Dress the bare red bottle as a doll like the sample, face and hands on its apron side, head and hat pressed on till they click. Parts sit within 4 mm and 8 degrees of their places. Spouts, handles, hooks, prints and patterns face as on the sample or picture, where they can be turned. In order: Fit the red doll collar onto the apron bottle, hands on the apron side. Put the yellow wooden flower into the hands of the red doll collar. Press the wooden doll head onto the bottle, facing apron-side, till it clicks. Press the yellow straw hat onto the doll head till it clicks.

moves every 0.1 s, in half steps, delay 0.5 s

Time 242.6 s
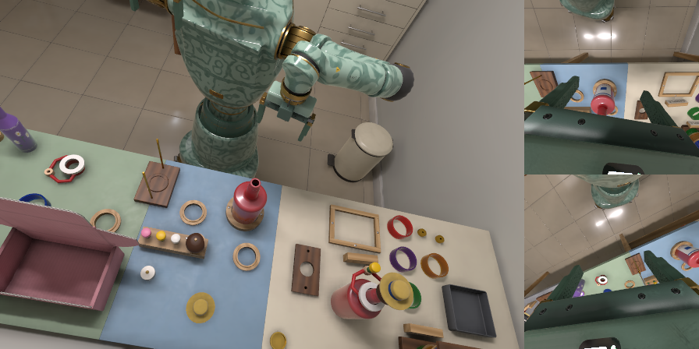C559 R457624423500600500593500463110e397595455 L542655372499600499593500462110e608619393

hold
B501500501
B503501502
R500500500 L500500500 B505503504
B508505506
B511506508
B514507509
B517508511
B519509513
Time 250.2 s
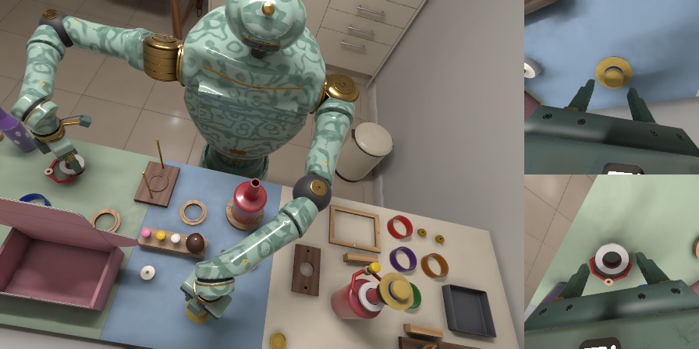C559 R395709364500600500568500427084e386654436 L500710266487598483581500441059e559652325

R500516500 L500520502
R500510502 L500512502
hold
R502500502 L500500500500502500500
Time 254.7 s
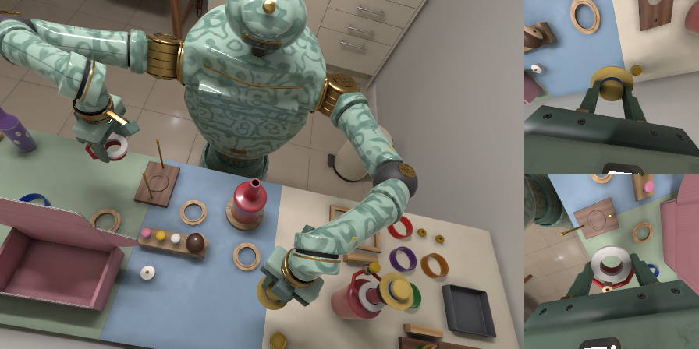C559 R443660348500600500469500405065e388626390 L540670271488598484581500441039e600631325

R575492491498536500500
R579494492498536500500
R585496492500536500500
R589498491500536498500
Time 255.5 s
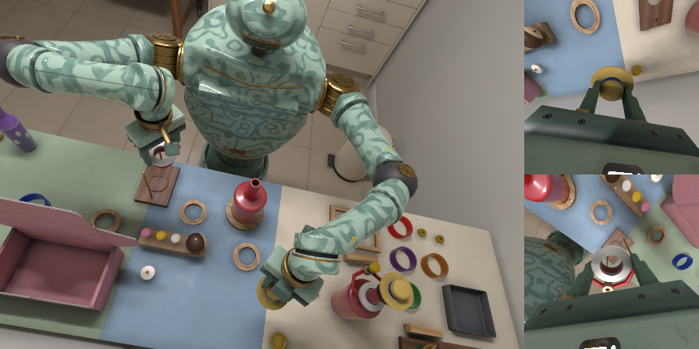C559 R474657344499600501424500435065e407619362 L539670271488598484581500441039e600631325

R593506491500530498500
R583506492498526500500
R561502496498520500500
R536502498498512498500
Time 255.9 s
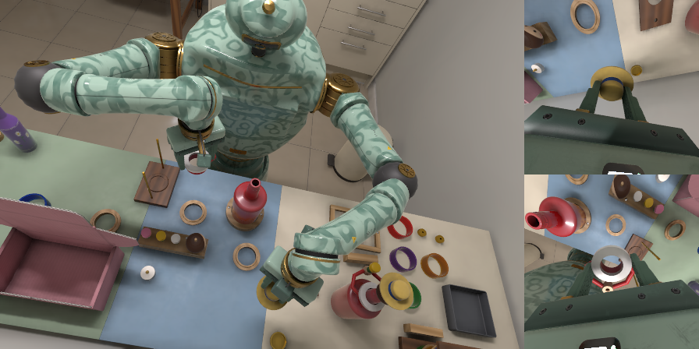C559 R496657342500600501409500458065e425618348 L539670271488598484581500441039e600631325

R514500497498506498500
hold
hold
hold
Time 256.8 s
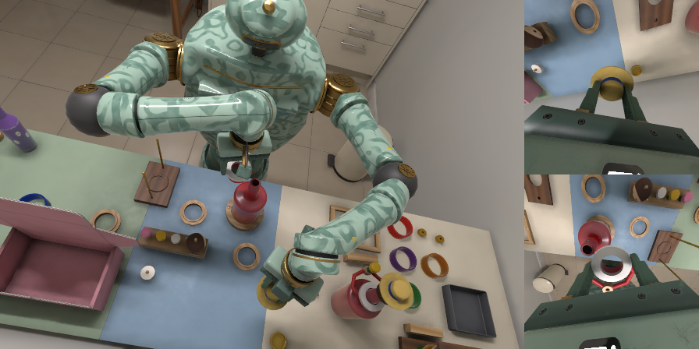C559 R516658340501600500402501479065e444618341 L540670271488598484581500441039e600631325

R543508490e543508492
R529516495e531518491
R514522499e513518493
R504528500e503518494
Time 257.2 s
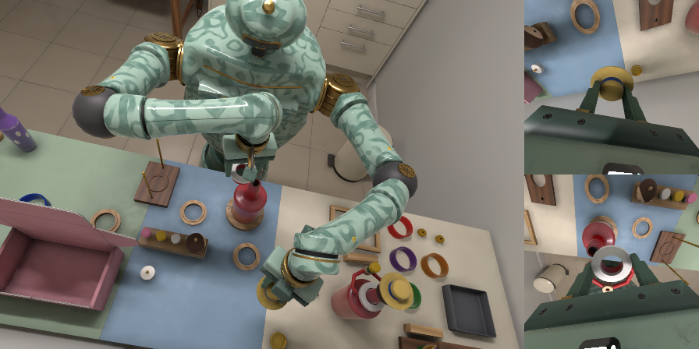C559 R521659338500600500402500479065e449618340 L540670271488598484581500441039e600631325

R500538502e495530491
R498550502e497538490
R498554502e497536492
R500552502
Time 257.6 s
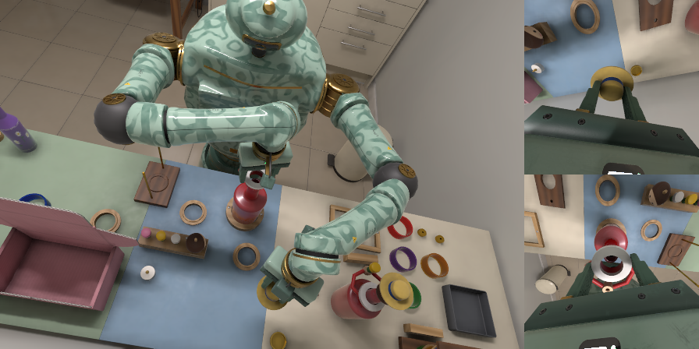C559 R528662337500600500402500479065e456620339 L540670271488598484581500441039e600631325

R502542504
R502532504
R500522504
R500516504
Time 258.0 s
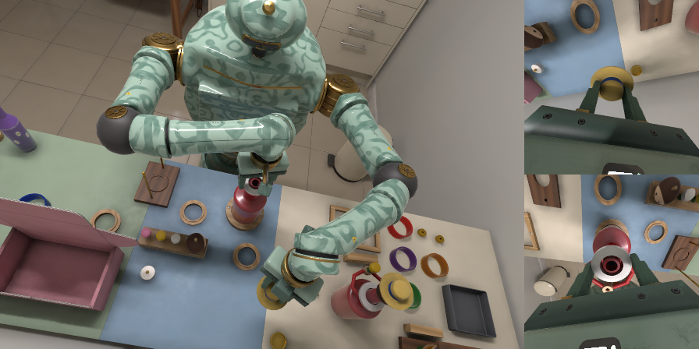C559 R528673337501600500402501479065e455628337 L540670271488598484580500441039e600631325

R500508504
hold
hold
R500504504502500500521
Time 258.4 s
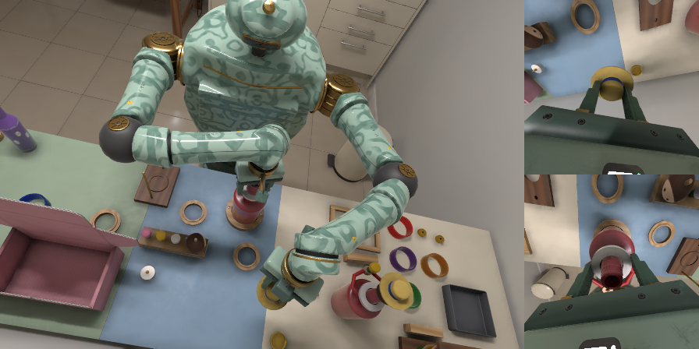C559 R528680337500600500402500479065e455633336 L540670271488598484581500441039e600631325

hold
hold
hold
hold
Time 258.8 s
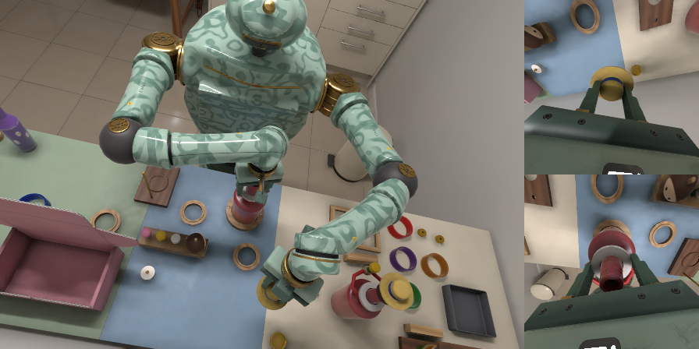C559 R528681337500600500402500479065e455633336 L540670271488598484581500441039e600631325

hold
hold
R500484500
R498470504
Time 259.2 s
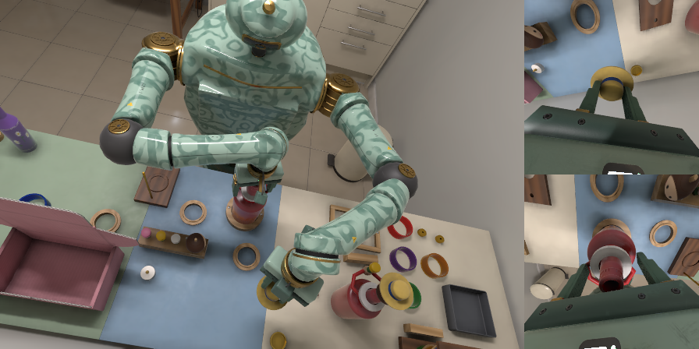C559 R528682337500600500402500479086e455634336 L540670271488598484581500441039e600631325

R486462523502492500500
R470462543506482503500
R457468550510472503500
R447476545510468503494
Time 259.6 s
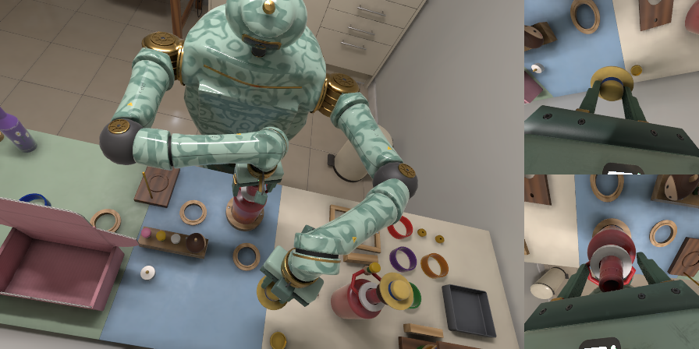C559 R528681337500600501402501479086e455633336 L540670271488598484581500441039e600631325

R437490526510466505500
R427502503509466507493
R425512483511466507500
R431518471511466507493
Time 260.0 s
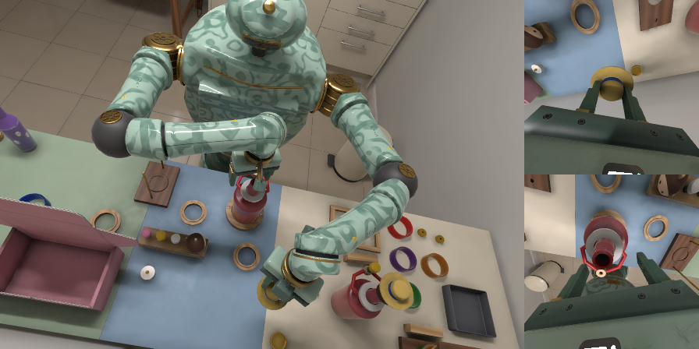C559 R522673345499600504406501467086e451628337 L540670271488598484581500441039e600631325

R437522464509468507500
R441526462507468509493
R444530456505466509500
R443534448505466509493
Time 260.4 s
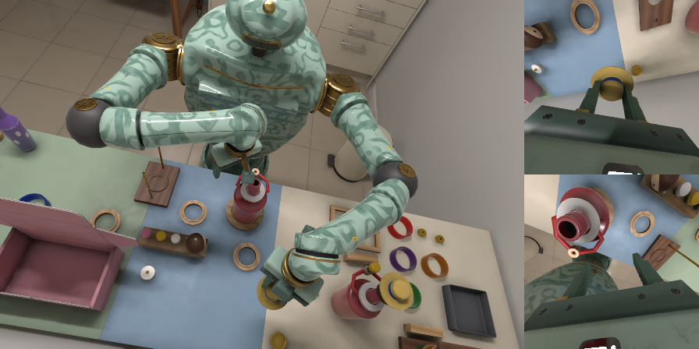C559 R507673346493599510417500444073e439626340 L540670271488598484581500441039e600631325

R439540442505466511500
R436544435505466511494
R436546431503468508500
R440546434503470508496
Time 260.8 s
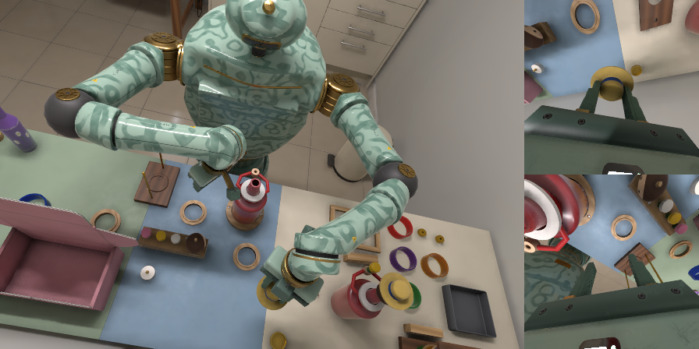C559 R494679337485598514434500425059e431624344 L540670271488598484581500441039e600631325

R446544436501474508500
R455540443501478506500
R468530459502484504500
R480518474500488504500
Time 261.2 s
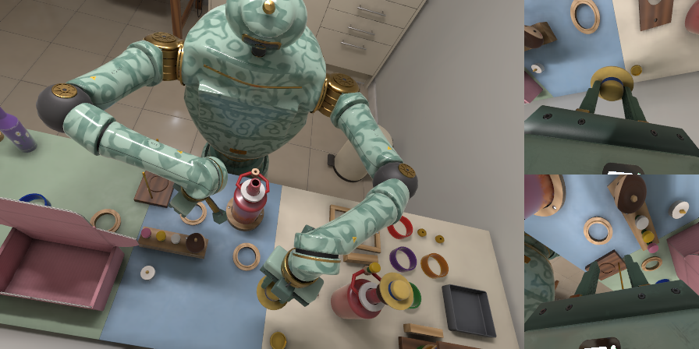C559 R480689323475596513454500411046e428624345 L540670271488598484581500441039e600631325

R491508489
R498502498
hold
hold
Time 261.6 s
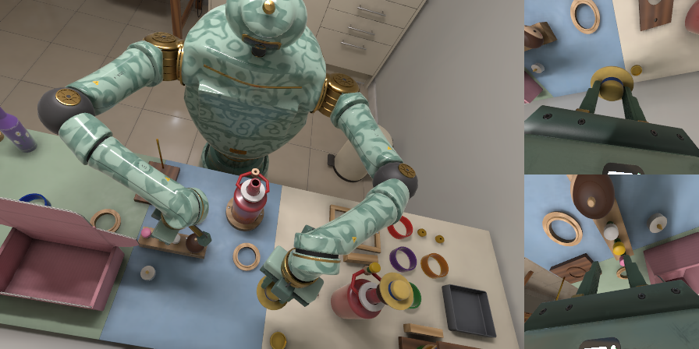C559 R470697312469594511468501405042e429626344 L540670271488598484581500441039e600631325

hold
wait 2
R500498502
hold
hold
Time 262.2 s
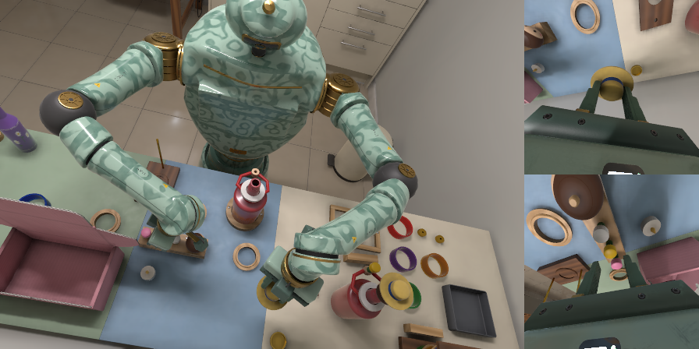C559 R469698309467594510472500404042e429627344 L540670271488598484581500441039e600631325

R500508502
R500518502
R500526502
R500528502
R500526502
R500520502
R500512502500500498500
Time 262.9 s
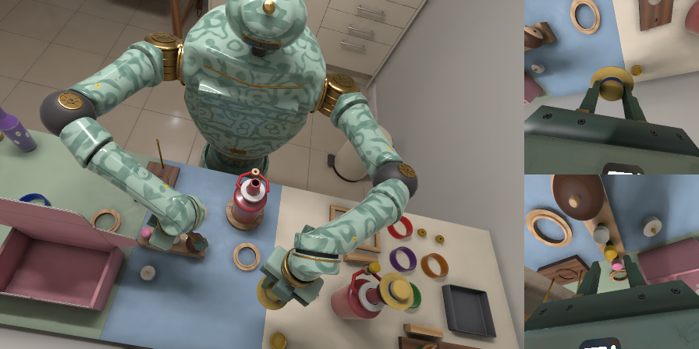C559 R469700310467594510472500404042e429628343 L540670271488598484581500441039e600631325

R500504502
hold
hold
R500498502500500500460
